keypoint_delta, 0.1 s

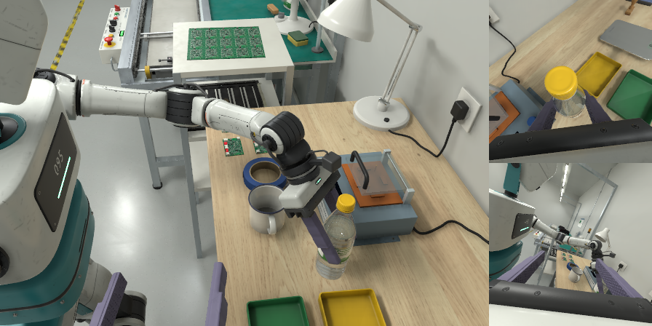R -97 462 279, 6 7 100, 97 -24 -5, 128. L 190 658 474, 47 81 -35, -59 0 -81, 60. Camera 1648, 0 68 73, 100 0 0

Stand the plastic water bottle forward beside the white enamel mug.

R500500500 L499497500508499510494499490
